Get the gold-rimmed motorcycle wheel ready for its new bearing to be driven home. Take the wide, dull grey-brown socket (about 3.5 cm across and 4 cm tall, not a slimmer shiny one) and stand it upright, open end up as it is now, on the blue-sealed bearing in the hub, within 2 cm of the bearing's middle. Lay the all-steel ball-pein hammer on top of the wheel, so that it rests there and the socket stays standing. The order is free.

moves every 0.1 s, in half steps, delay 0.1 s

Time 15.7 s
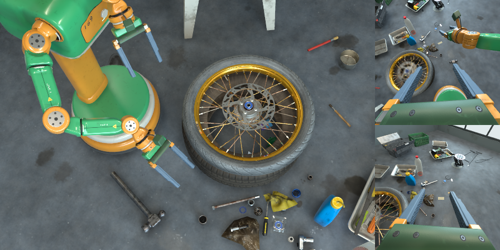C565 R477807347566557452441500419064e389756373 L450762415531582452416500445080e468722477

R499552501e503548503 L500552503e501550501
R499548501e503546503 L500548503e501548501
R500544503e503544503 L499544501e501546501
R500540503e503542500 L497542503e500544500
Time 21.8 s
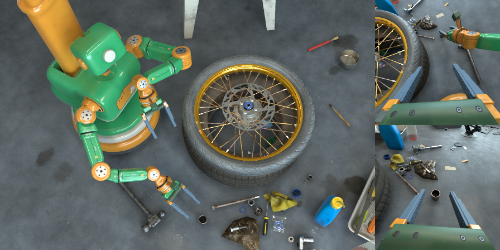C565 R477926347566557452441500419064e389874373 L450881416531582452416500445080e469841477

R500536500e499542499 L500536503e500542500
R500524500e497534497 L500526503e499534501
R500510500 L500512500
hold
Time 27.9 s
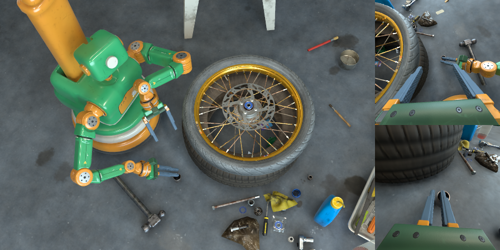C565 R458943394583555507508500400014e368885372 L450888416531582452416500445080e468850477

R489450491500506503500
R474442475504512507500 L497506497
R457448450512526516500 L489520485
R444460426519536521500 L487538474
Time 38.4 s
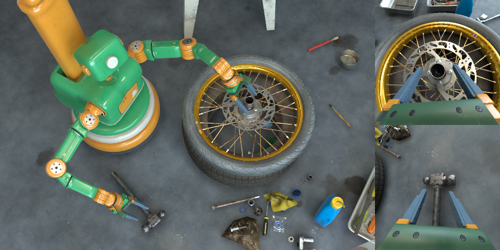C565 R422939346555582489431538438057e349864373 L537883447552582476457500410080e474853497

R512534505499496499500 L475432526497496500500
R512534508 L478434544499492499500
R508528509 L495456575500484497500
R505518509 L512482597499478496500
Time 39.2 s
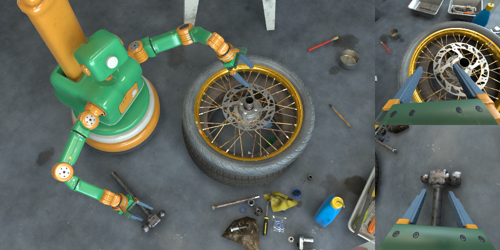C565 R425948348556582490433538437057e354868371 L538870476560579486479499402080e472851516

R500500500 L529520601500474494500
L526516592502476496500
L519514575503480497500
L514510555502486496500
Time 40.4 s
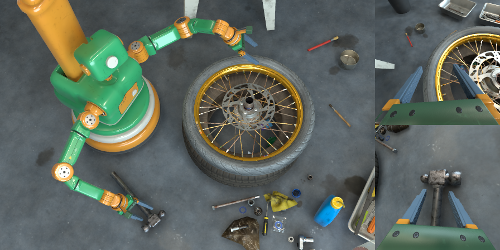C565 R425948348556582491433538436057e354868371 L545875501564577500500499400080e469855524

R500500500500500500485
R501504499
R504508499
R506510500
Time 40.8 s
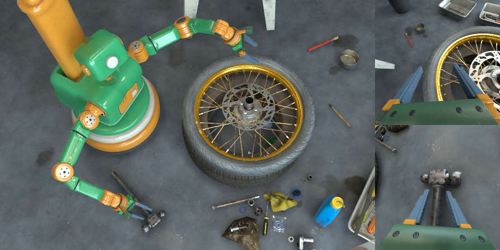C565 R425949348556582491433538436042e355869371 L545875501564577500500499400080e469855524

R504510502
R503508500
R503508500
R504510499
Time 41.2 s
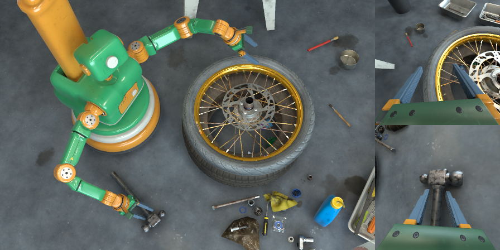C565 R426951348556582491433538436042e356870371 L545875501564577500500499400080e469855524

R506510500
R500500500
hold
hold
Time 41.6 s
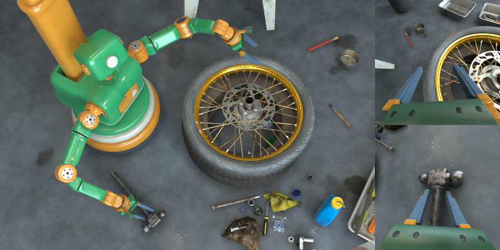C565 R426951348556583491433538436042e357870371 L545875501564577500500499400080e469855524

hold
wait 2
R503500500500500500460
R503500500500500500460
R500500500500500500464
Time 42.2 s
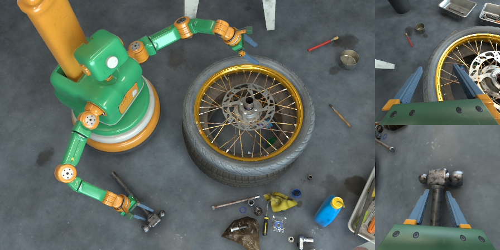C565 R427951348556583491433538436026e357871370 L545875501564577500500499400080e469855524

hold
R500496500
R501486501
R501472501
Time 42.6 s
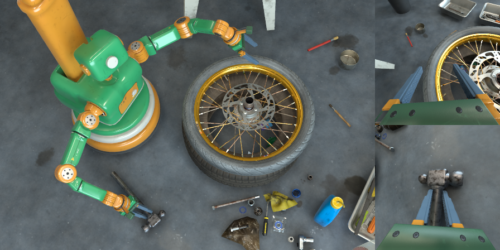C565 R426951348555583491433538436025e357870370 L545875501564577500500500400080e469855524

R504452502
R507438505497498497500
R512418513497496494500
R520408522497494494500
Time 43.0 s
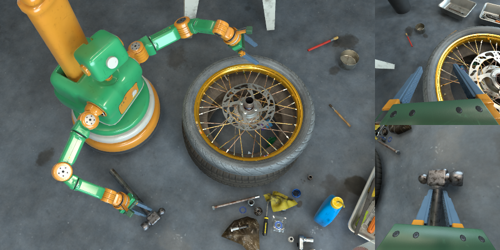C565 R427943349555583491433537436025e354867371 L545875501564577500500500400080e469855524

R529406533496490496500
R536408540497488494500
R542408546496486493500
R543410550497486494500
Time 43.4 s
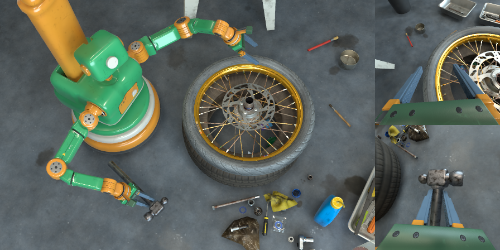C565 R433924357556582494438537431025e351863372 L545875501564577500500500400080e469855524

R545414553497484494500
R547416555499484493500
R547418558499484493500
R549420561499484493500
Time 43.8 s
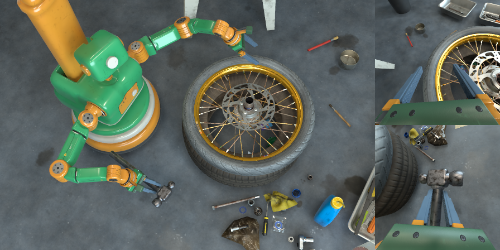C565 R441908368557582499446537425025e355864370 L545875501564577500500500400080e469855524

R551422562498482491500
R551424565498482491500e564490488
R552428566499484493500e571484492 Le499498501
R553432568500484494500e575482497
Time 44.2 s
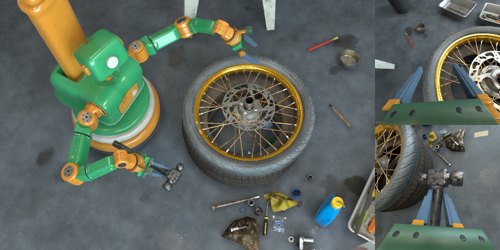C565 R452893381559581505456537418025e368863367 L545875501564577500500500400080e469854524

R552438569500482494500e576480504
R554442572499482493500e577476511
R559448574499482493500e578476518
R559454574499482493500e577478525
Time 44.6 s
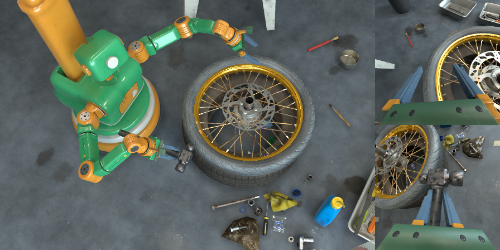C565 R463882395559580512467537413025e385859368 L545875501564577500500500400080e469854524

R560460575500484494500e575480532
R561462577500484494500e569478537
R563466578500482492500e567480544
R561470577500482492500e564484550
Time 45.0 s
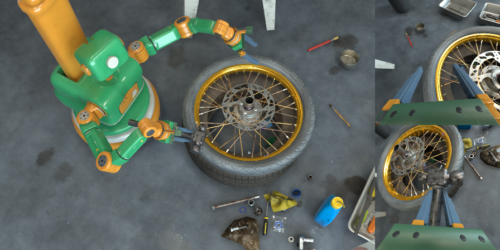C565 R477875411558579519479537410025e402853375 L545875501564577500500499400080e469854524

R561476577502484493500e557484554
R563478578502484493500
R564484577500484492500
R563490575500486492500
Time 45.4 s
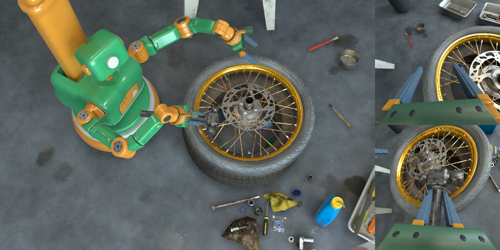C565 R490872428556578527491538408025e416849387 L545875501564577500500499400080e469854524

R560502572502486493500
R555512567502488493500
R544522552500490494500
R531528537500494494500
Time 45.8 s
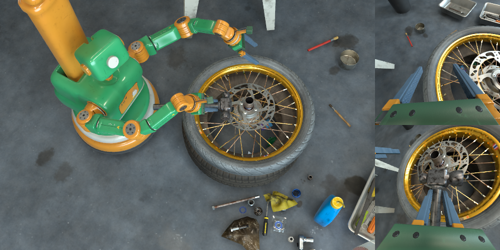C565 R503875443555577532502538407025e425849404 L545875501564577500500499400080e469854524

R517530519500496494500
R508526506
R501512499
hold
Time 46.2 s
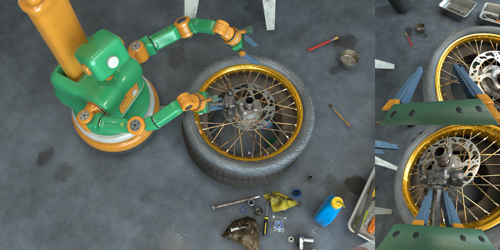C565 R506882447556576534505537407025e428853410 L545875501564577500500499400080e469854524

R497492497
hold
R499494499
R499498499502500496500
R496502498
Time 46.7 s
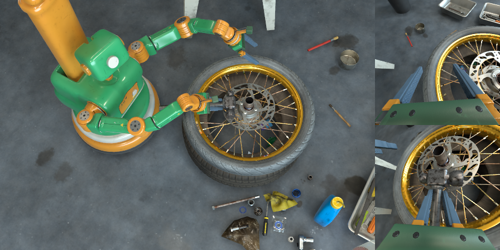C565 R507883447556575534505538407025e428854409 L545875501564577499500499400080e469854524

R496504498
R496504498
R497502497
R497502497
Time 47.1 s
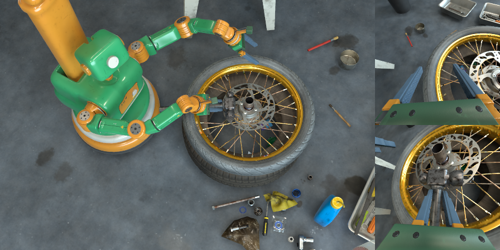C565 R506885447556575534505538408025e427856407 L545875501564577499500499400080e469854524

R497504500502500496500
R497504500
R497494500500500500500
hold
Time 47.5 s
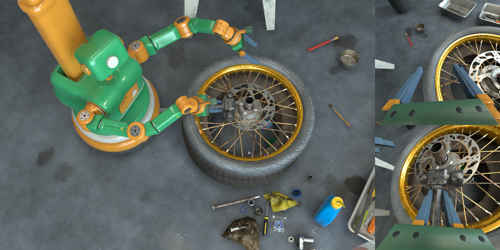C565 R506886447557575534505538407025e427856406 L545875501564577499500499400080e469854524

R497494500501500499500
hold
hold
hold
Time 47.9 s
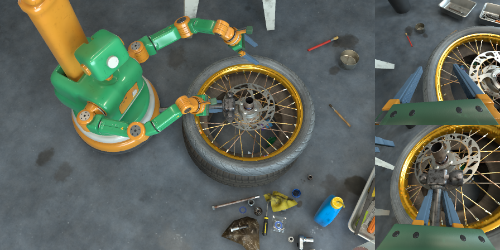C565 R506886447557575534505538408025e427856406 L545875501564577499500499400080e469854524

R500498500501500501531
hold
R499502501
R499502501
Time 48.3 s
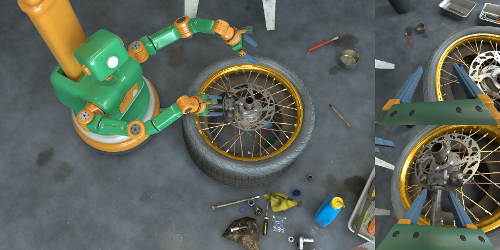C565 R506886447557575534505538408056e427856407 L545875501564577499500499400080e469854524

R499500499
R499480493
R498458483
R487438471
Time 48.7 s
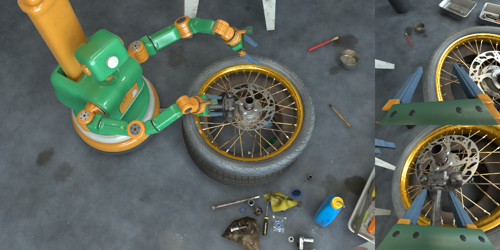C565 R506883446557575534505538408056e427855407 L545875501564577499500499400080e469854524

R474428459
R456432451
R439446450
R439458456
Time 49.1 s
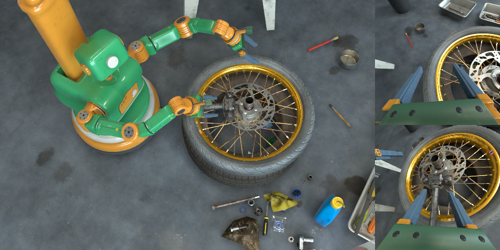C565 R499869437557575534505538408056e424849402 L545875501564577499500499400080e469854524

R451470466500500500500
R471484480
R488494492
R496500498
